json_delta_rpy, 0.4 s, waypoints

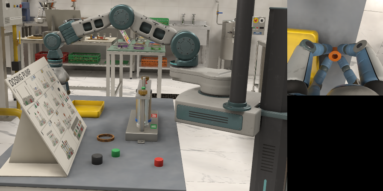R 681 211 44, 1 -1 -100, 98 -19 1, 22, tips 0 -22 156, 21 0 157, 0 20 157, -21 0 157. Base. Camera -407 1343 463, 49 -84 -24, -86 -51 3

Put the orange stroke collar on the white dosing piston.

{"arm": {"position": {"x": -121.2, "y": -15.9, "z": 65.3}, "rotation": {"roll": 0.1, "pitch": 0.3, "yaw": 26.2}, "grip": 0.05, "thumb": {"thumb_x": 0.0, "thumb_y": 6.1, "thumb_z": -2.8}, "index": {"index_x": -12.0, "index_y": 0.0, "index_z": -5.1}, "middle": {"middle_x": 0.0, "middle_y": -11.7, "middle_z": -5.4}, "ring": {"ring_x": 12.1, "ring_y": 0.0, "ring_z": -5.4}}}
